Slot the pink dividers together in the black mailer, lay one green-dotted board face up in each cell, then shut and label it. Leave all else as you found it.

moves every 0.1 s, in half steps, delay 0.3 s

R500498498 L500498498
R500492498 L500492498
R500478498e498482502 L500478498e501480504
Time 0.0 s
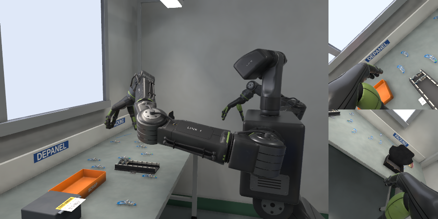C508 R604568636500600500406500533096t515488623i521606624m504606625r487607622l472604602e662544569 L457557518501600500594499466096t515512623i521394624m504394625r487393622l472396602e492539439

R500460498e500464500 L502462498e500462502
R499450496e500452500 L502450498e500452502
R501448496e498452500 L499450496e501452504
R502450498e498454502 L500452498e503454504
R500462498e500460500 L500462498e500460502
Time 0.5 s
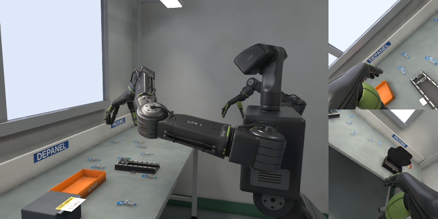C508 R604561636500600500406500533096t515488623i521606624m504606625r487607622l472604602e662537569 L458549518501600500594499466096t515512623i521394624m504394625r487393622l472396602e492532440

R500478498e500476500 L502478498e500476502
hold
hold
hold
hold
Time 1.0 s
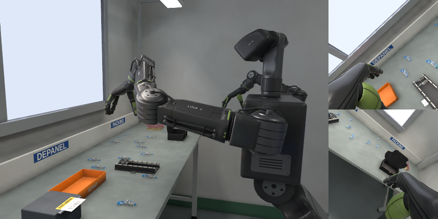C508 R604554636500600500406500533096t515488623i521606624m504606625r487607622l472604602e662529569 L457542518501600500594499466096t515512623i521394624m504394625r487393622l472396602e492524439

L500498498
hold
Li501500500r500513502l500503502
Li502500500m501500500r500540494l502524507
Li502500500m502500500r502561468l506556494
Lr503551450l507561465
Lr502524453l504538454
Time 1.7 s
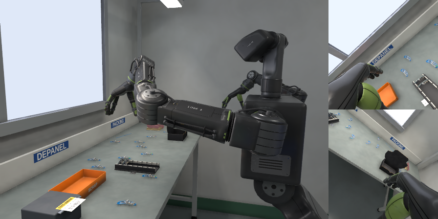C508 R604553636500600500406500533096t515488623i521606624m504606625r487607622l472604602e662529569 L457542518501600500594499466096t515512623i522394624m504394625r487401623l472398603e492524440

Lr501505474l501510464
Ll500499488
Ll501500498
Lr500500499l501500498
Ri501500500r500487501l500497502 Ll500499497
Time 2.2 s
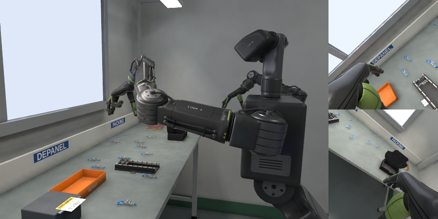C508 R604553636500600500406500533096t515488623i521606624m504606625r487607622l472604602e662529569 L457542518501600500594499466096t515512623i523394624m506394625r490460568l478462563e492524440

Ri502500500m501500500r500460494l502476507
Ri502500500m502500500r502439468l506444494
Rm502500500r503449451l507439465
Rr502476453l504462454 Ll501500500
Rr501495474l501490464
Rl500501488
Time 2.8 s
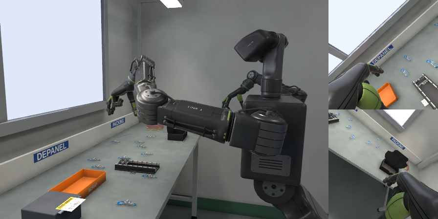C508 R604553636500600500406500533096t515488623i523605624m505606625r488552604l476561605e662529569 L457542518501600500594499466096t515512623i523394624m506394625r490460566l478461560e492524440

R499498496t500502501i501497501m500498500r500500497l501501495 L501498496t500498501i501503501m500502500
R476500474t500512501i501485501m500488500 L500500478502502500500t500488501i501515501m500512500
R444502446t500511501 L498502449504504497500t500489501
R424502426t500513501i500489500m500488500 L494504430505506497500t500487501i500511500m500512500
R418502418t500512500i500490500m500488500 L493506426505506497500t500488500i500510500m500512500
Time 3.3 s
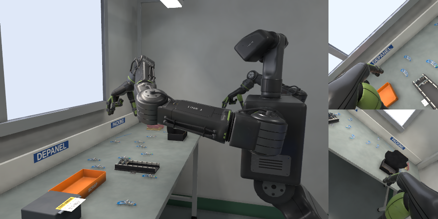C508 R604553636500600500406500533096t515489623i524604625m506605625r490540566l479539561e663529569 L457542518501600500594499466096t515511623i524396625m506395625r490460566l479461560e491525438

R419504420t500512500i500488500m500488500 L494504428505506497500t500488500i500512500m500512500
R422506426t500511500i500489500m500488500 L497504433505506497500t500489500i500511500m500512500
R422506426t500511500i500488500m500488500 L497504433505508497500t500489500i500512500m500512500
R421506424t500510500i500488500m500488500 L496506431504508497500t500490500i500512500m500512500e498514429
R419506422t500509500i500488500m500488500 L496504429504506497500t500491500i500512500m500512500
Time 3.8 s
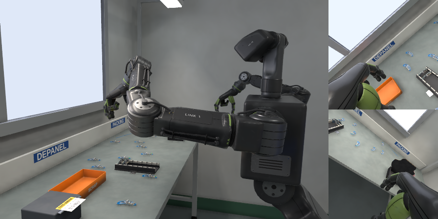C508 R584555616500600500406500533058t515509625i524581626m506584625r490540566l479539560e664527567 L456543500503600505592499461058t515491625i524419626m506416625r490460566l479461560e487532419

R421504422t500510500i500494500m500495500 L496504431505506497500t500490500i500506500m500505500
R421504422t500508500i500497500m500495500 L494506432505506497500t500492500i500503500m500505500
R419504422t500504500m500496500e445504552 L494506430505506497500t500496500m500503500
R421506424500502502500t500501499i500498499m500498499e434516558 L494504432505506497500t500499499i500502499m500502499
R421506424t500502500i500499500m500498500 L496504431505506497500t500498500i500501500m500502500
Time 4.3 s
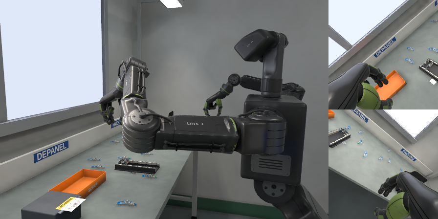C508 R563557596500600500406500533028t515524625i524566626m506569625r490540566l479539560e656524574 L455545482505599509590499456028t515476625i524434626m506431625r490460566l479461560e487537400

R421506424 L496504431504508497500
R421506422t500501500 L496504429504506497500t500499500
R421506422 L496506429505506495500
R421506422e331578542 L494506430505506497500
R419504422e326562519 L494504430505506497500
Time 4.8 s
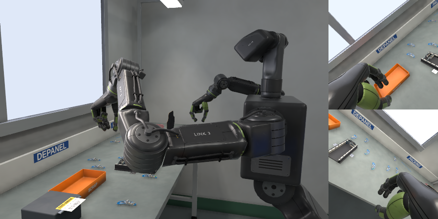C508 R541559576500600500406500534022t515528625i524565626m506565625r490540566l479539560e631533591 L454547464508599513587499450022t515472625i524435626m506435625r490460566l479461560e492541384

R421504420 L496504429505506497500
R423506420 L498504429505508497500
R423506422500500500500e366506472 L498504431505508497500
R423506422e386486470 L499504433505506497500
R423506424e397474464 L497504433504506497500
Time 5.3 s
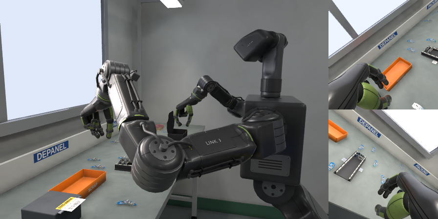C508 R520561555500600500406500534022t515528624i524565626m506565626r490540566l479539560e587548595 L453548446512598518584500445022t515472624i524435626m506435625r490460566l479461560e501545369

R449504447e431484471 L499502453
R479500478 L500498480502502500500
hold
R505498505 L505496505
hold
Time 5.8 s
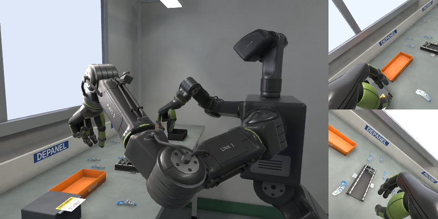C508 R502563537500600501406500534022t515528624i524565626m506565626r490540566l479539560e565544588 L452550431515597521581500441022t515472624i524435626m506435625r490460566l479461560e507545361

hold
hold
L504498499
R504496501
L504496501
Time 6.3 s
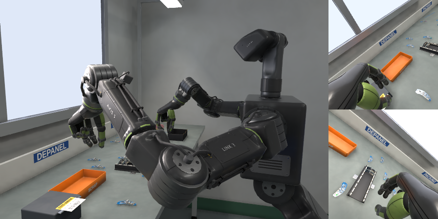C508 R502563538500600500406500534022t515528624i524565626m506565626r490540566l479539560e566545588 L452550431515597521581500441022t515472624i524435626m506435625r490460566l479461560e507545361

hold
hold
B501498499
B503491492
B506479482
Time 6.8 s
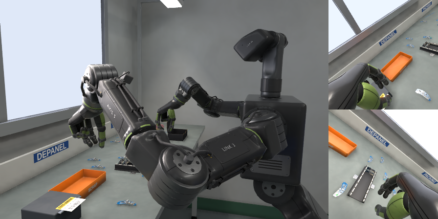C508 R502562538500600500406500534022t515528624i524565626m506565626r490540566l479539560e566544588 L452550431515597521581500441022t515472624i524435626m506435625r490460566l479461560e507545361

B510465471
B514453462
B516445455
B516441451
B516440450
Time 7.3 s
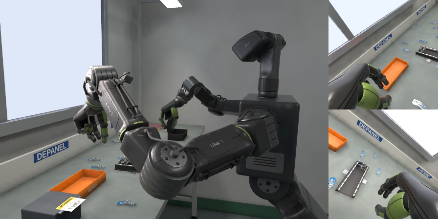C508 R509562558500600501409500541022t515528624i524565626m506565626r490540566l479539560e578545604 L451550456517596520576501435022t515472624i524435626m506435625r490460566l479461560e500545383

B515444453
B514451459
B511460466
B508472476
B504486488
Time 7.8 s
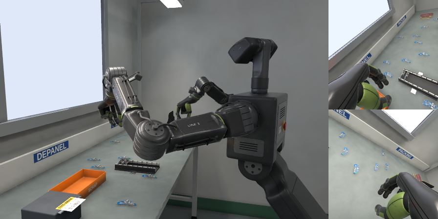C508 R531563604500600500417500556022t515528624i524565626m506565626r490540566l479539560e605544636 L456549513520597516563500423022t515472624i524435626m506435625r490460566l479461560e492545430

B504493494
B508489489
B516477478
B523465468
B529456460
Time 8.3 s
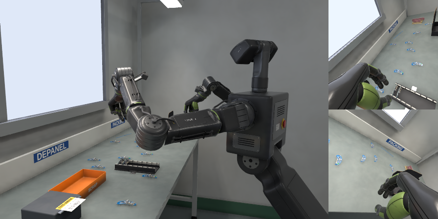C508 R539562615500600501421499561022t515528624i524565626m506565626r490540566l479539560e615544645 L458550529521596516559501419022t515472624i524435626m506435625r490460566l479461560e490545446

B532449454
B534447451
B533449453
B530453457
B525460463
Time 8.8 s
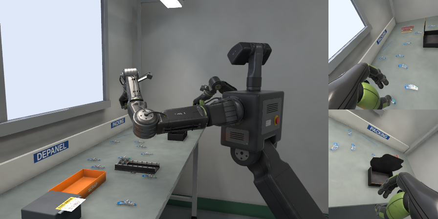C508 R558563654500600500431500572022t515528624i524565626m506565626r490540566l479539560e638545669 L466550581523597512546500411022t515472624i524435626m506435625r490460566l479461560e484545493

B519470471
R501496494 B513480481
B506491491
B507494493
B515489485
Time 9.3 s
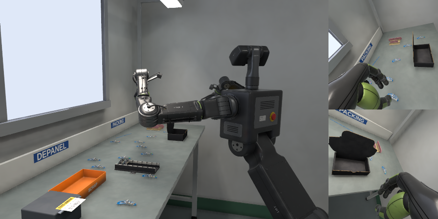C508 R579563681500600500441500580022t515528624i524565626m506565626r490540566l479539560e659544687 L478549620524597509534500406022t515472624i524435626m506435625r490460566l479461560e484545530

B526480474
B536471464
B543464457
B546460453
B547459452
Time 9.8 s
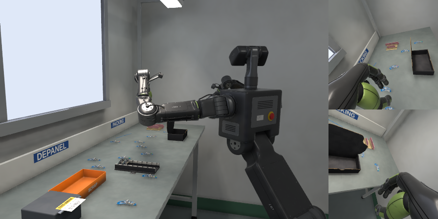C508 R587562694500600501447499585022t515528624i524565626m506565626r490540566l479539560e669545696 L481549641525596508527501404022t515472624i524435626m506435625r490460566l479461560e482545554

B545461453
B540466458
B534472465
B525480475
B514489485
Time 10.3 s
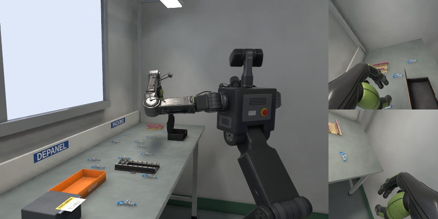C508 R613563730500600500462500592022t515528624i524565626m506565626r490540566l479539560e693544716 L500550696526597503510500401022t515472624i524435626m506435625r490460566l479461560e485545607

B506496493
B509497492
B520492483
B533487472
B542482463
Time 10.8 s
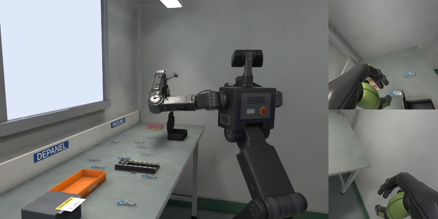C508 R623562739500600501467499595022t515528624i524565626m506565626r490540566l479539560e702544722 L508549710526597502505501400022t515472624i524435626m506435625r490460566l479461560e488545624

B549479457
B553477454
B553477454
B550478455
B545480459
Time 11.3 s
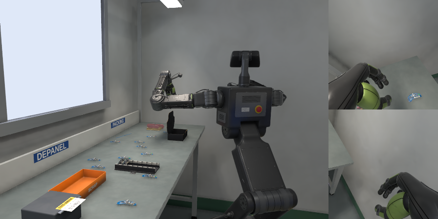C508 R641563764500600500481500598022t515528624i524565626m506565626r490540566l479539560e717545734 L524550752526597498491500400022t515472624i524435626m506435625r490460566l479461560e492545668

B538483465
B529487474
B518493484
B508497494
hold
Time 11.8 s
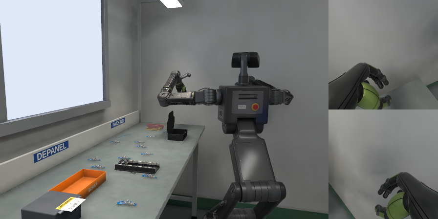C508 R664563784500600500495500600022t515528624i524565626m506565626r490540566l479539560e734544744 L546550789525597494477500403022t515472624i524435626m506435625r490460566l479461560e502545709

hold
hold
hold
hold
hold
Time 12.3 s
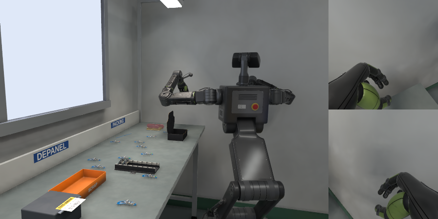C508 R665562784500600501496499600022t515528624i524565626m506565626r490540566l479539560e736544745 L547549790525597494476501403022t515472624i524435626m506435625r490460566l479461560e503545712

hold
hold
hold
L463518487
L424536477
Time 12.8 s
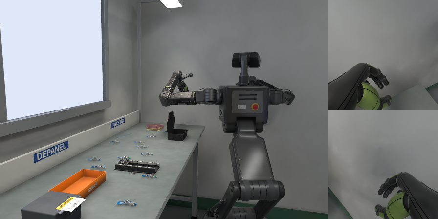C508 R665563785500600500496500600022t515528624i524565626m506565626r490540566l479539560e736544745 L547550791525597494476500403022t515472624i524435626m506435625r490460566l479461560e503545713

L404544468
L403544466500502500500
L404546468
L409542471
L409542471
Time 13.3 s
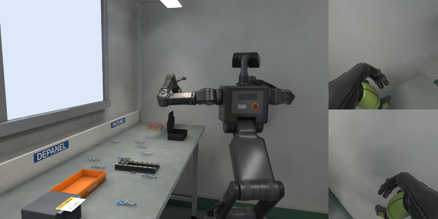C508 R665563785500600500496500600022t515528624i524565626m506565626r490540566l479539560e736544745 L529559785525597494475500403022t515472624i524435626m506435625r490460566l479461560e498545698

L408544469
L408544469500502500500
L408542469
L408542469
L408544469
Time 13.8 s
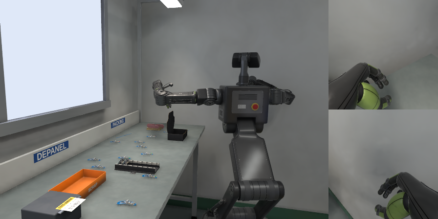C508 R665563785500600500496500600022t515528624i524565626m506565626r490540566l479539560e736544745 L503571777526596494475500403022t515472624i524435626m506435625r490460566l479461560e496541686

L408544469
L413544471
L423544475
L443546481498502502500
L469546490
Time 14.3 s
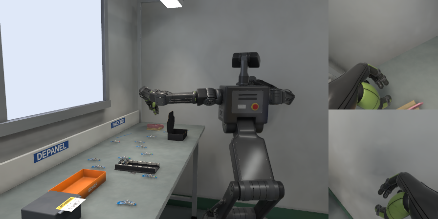C508 R665563785500600500496500600022t515528624i524565626m506565626r490540566l479539560e736545745 L478583769526596494475501403022t515472624i524435626m506435625r490460566l479461560e496543687

L491542496
L502524498
hold
hold
hold
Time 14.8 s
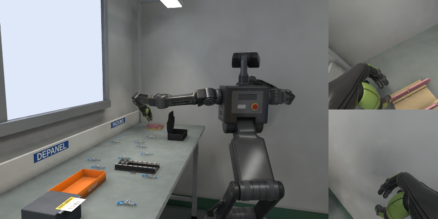C508 R665563785500600500496500600022t515528624i524565626m506565626r490540566l479539560e736545745 L470595767525597493474500403022t515472624i524435626m506435625r490460566l479461560e497548692

hold
hold
L504496499
L506494499
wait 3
L502510487500498500500
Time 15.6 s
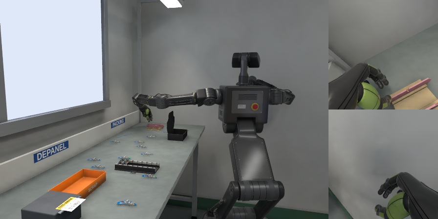C508 R665563785500600500496500600022t515528624i524565626m506565626r490540566l479539560e736544745 L470595767525597493474500404022t515472624i524435626m506435625r490460566l479461560e497548691

L500522478500496500500
L500526480502496500500
L502526491
L502522498
L502516500
